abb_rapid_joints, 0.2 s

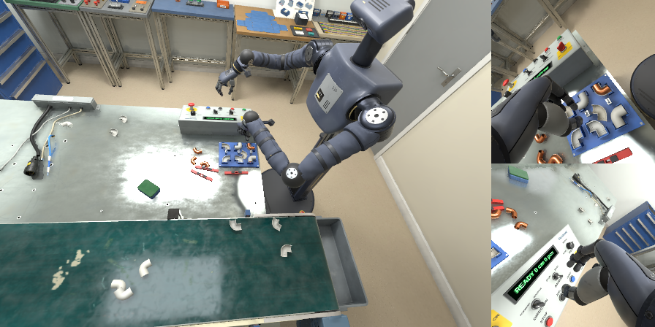R joints -1 52 4 123 42 -78 24, 462 -362 261, 0 0 -100, 100 0 0, 30, tips 15 24 124, 24 70 125, 6 69 125, -10 40 66, -22 39 59. L joints 54 12 -79 93 66 -70 -25, 401 -89 171, 5 18 -98, 18 97 18, 4, tips 15 -33 125, 15 -60 126, 6 -44 74, -10 -40 66, -21 -39 59. Torso joints 824. Base. Camera 694 583 1011, -24 -51 -83, -96 25 13
T_ROB_R: MoveAbsJ [-1.2,51.8,3.7,122.9,42.4,-77.5,23.8], vmax, fine, tool0;
T_ROB_R: g_MoveTo 30.5;
T_ROB_R: Set_thumb [14.8,24.1,124.3];
T_ROB_R: Set_index [24.2,69.7,124.9];
T_ROB_R: Set_middle [6.5,69.5,124.9];
T_ROB_R: Set_ring [-9.5,40.1,65.7];
T_ROB_R: Set_little [-21.6,39.1,59.3];
T_ROB_L: MoveAbsJ [54.5,11.7,-79.0,93.3,65.7,-69.8,-25.4], vmax, fine, tool0;
T_ROB_L: g_MoveTo 4.3;
T_ROB_L: Set_thumb [14.6,-32.9,124.7];
T_ROB_L: Set_index [15.4,-60.3,125.9];
T_ROB_L: Set_middle [6.3,-44.0,74.2];
T_ROB_L: Set_ring [-9.7,-39.8,66.1];
T_ROB_L: Set_little [-21.1,-39.0,59.3];
Set_torso [824.0];
Set_base [0.0,0.0,0.0];

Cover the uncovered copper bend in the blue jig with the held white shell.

T_ROB_R: MoveAbsJ [-1.3,51.8,3.8,122.9,42.5,-77.5,23.7], vmax, fine, tool0;
T_ROB_R: g_MoveTo 30.7;
T_ROB_R: Set_thumb [14.9,24.1,124.3];
T_ROB_R: Set_middle [6.4,69.5,124.8];
T_ROB_R: Set_ring [-9.6,40.1,65.7];
T_ROB_R: Set_little [-21.5,38.6,58.8];
T_ROB_L: MoveAbsJ [52.3,6.0,-83.2,81.1,69.8,-67.0,-45.6], vmax, fine, tool0;
T_ROB_L: g_MoveTo 4.2;
T_ROB_L: Set_thumb [14.7,-32.9,124.7];
T_ROB_L: Set_index [14.9,-60.7,125.9];
T_ROB_L: Set_middle [6.3,-43.9,73.8];
T_ROB_L: Set_ring [-9.8,-39.8,66.1];
T_ROB_L: Set_little [-20.8,-39.0,59.3];
